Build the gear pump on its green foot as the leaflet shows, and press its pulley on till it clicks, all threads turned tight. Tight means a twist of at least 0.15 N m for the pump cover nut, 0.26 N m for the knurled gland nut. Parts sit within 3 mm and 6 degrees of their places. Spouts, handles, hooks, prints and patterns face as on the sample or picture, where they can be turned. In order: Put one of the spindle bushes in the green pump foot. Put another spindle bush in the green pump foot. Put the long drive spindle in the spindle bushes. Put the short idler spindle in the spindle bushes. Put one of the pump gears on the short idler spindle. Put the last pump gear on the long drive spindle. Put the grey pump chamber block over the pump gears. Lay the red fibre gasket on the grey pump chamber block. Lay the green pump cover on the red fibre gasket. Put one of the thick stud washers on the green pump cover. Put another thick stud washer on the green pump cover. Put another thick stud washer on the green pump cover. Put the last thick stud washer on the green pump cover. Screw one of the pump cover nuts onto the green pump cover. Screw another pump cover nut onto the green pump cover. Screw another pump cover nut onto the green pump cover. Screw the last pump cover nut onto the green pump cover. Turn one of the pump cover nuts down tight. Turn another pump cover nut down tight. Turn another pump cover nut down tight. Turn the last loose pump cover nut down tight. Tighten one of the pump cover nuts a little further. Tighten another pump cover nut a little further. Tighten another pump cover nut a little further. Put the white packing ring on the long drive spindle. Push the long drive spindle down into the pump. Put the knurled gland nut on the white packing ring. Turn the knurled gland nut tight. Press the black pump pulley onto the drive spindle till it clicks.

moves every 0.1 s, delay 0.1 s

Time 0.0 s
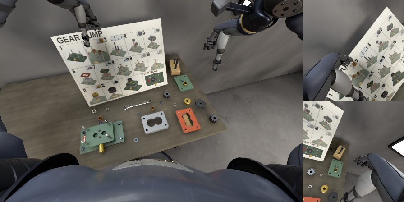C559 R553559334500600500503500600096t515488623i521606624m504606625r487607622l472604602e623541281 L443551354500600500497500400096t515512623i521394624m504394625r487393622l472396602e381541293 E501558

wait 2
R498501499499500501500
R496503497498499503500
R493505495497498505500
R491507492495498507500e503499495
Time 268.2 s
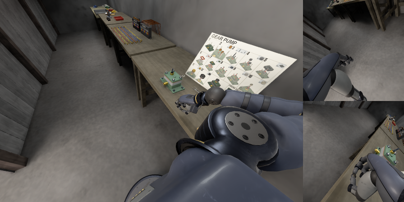C548 R543623341500600500437500578002t517534606i518558608m507545563r490543556l478541551e620554274 L366581228500600500521500402096t515512623i521394624m504394625r487393622l472396602e399548133 E458548

B555495419
B553495421
B552495424
B550495427
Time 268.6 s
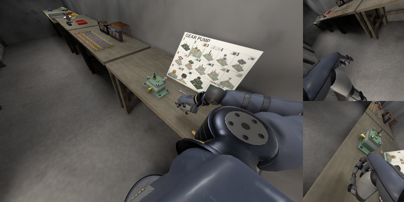C548 R543623341500600500437500578002t517534606i518558608m507545563r490543556l478541551e620554273 L366581228500600500520500402096t515512623i521394624m504394625r487393622l472396602e394548138 E458548

B549496430
B547496434
B545496437
B542497440
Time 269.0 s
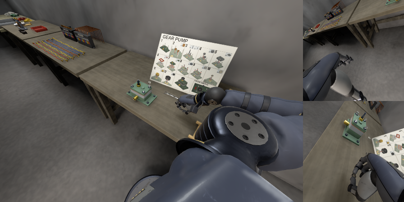C548 R543623341500600500437500578002t517534606i518558608m507545563r490543556l478541551e620554273 L366581228500600500521500402096t515512623i521394624m504394625r487393622l472396602e395548137 E458548

B539497445
L501499499 B537497449
B535498453
R500500500 B532498459
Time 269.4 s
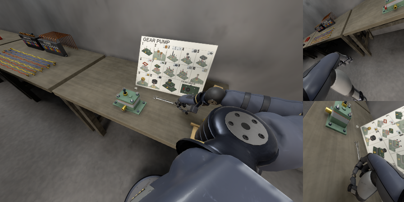C548 R543623341500600500437500578002t517534606i518558608m507545563r490543556l478541551e619554273 L366581228500600500520500402096t515512623i521394624m504394625r487393622l472396602e396548136 E458548

L500500499 B529498462
R500500500 B526499466
B523499473
B520499476
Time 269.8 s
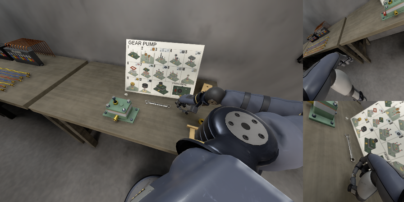C548 R543623341500600500437500578002t517534606i518558608m507545563r490543556l478541551e620555274 L365581228500600500521500402096t515512623i521394624m504394625r487393622l472396602e399548132 E458548

B516499479
B513499484
R500500499500499500500 L501499498 B510499488
B507499491
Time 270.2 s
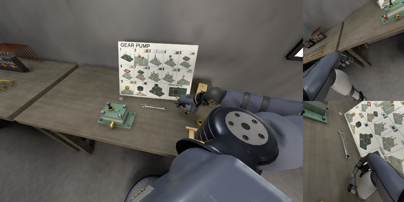C548 R543623341500600500437500577002t517534606i518558608m507545563r490543556l478541551e620554274 L365581228500600500521500402096t515512623i521394624m504394625r487393622l472396602e399548132 E458548

hold
hold
hold
hold
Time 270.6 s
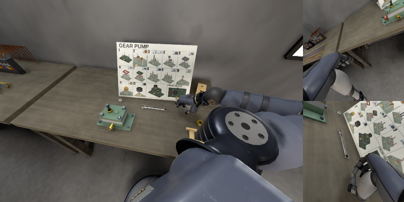C548 R543623341500600500436500577002t517534606i518558608m507545563r490543556l478541551e619554275 L365580228500600500521500402096t515512623i521394624m504394625r487393622l472396602e399548133 E458548

hold
hold
hold
hold
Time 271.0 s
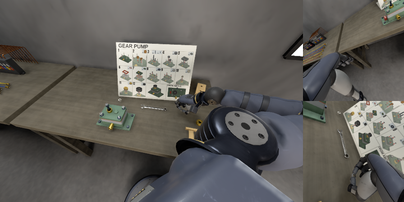C548 R543623341500600500436500577002t517534606i518558608m507545563r490543556l478541551e619554274 L365580228500600500521500402096t515512623i521394624m504394625r487393622l472396602e399548132 E458548

hold
hold
R498499500500496500500
R494497499500492500500
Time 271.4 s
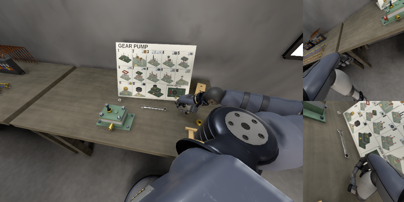C548 R542623341500600500435500576002t517534606i518558608m507545563r490543556l478541551e619554275 L365580228500600500521500402096t515512623i521394624m504394625r487393622l472396602e399548132 E458548

R486494498500488500500t501506498i501492496
R477492497500485500500
R465491495500483500500
R456490494500483500500e490505543
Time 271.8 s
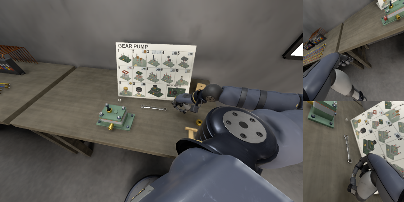C548 R532620340500600501420500560003t518534607i518558608m507545563r490543556l478541551e618551285 L365580228500600500521500402096t515512623i521394624m504394625r487393622l472396602e399548133 E458548

R451490493500483500500e487508549
R450489493500483500500
R450488493500482500500
R450487492500482500500
